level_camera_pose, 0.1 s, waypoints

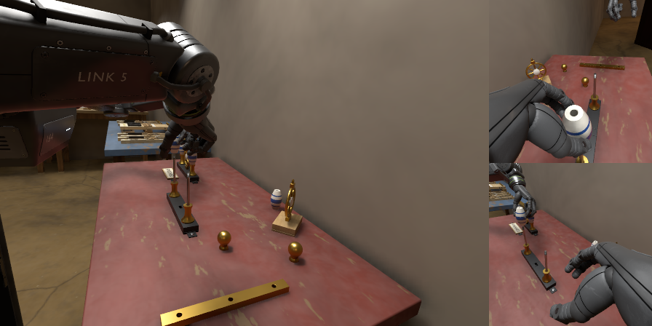R -117 109 453, -47 83 30, 53 0 85, 46, tips 12 10 105, 20 68 105, 5 69 105, -9 34 55, -18 32 50. L -220 165 822, -26 84 -47, -89 -2 45, 33, tips 14 -12 105, 20 -58 105, 3 -58 102, -8 -34 56, -18 -33 50. Camera 386, 2 27 96, 100 -7 0
R471527363453583530553500585046t500500500i500500500m500500500r500500500l500500500 L445541456474584453411498545033t500500500i500500500m500500500r500500500l500500500

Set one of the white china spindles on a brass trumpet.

Rt501499500m500501499r500499501 L445542456474585453411498545018t501489499i499504499m500503499r500500498l500501500
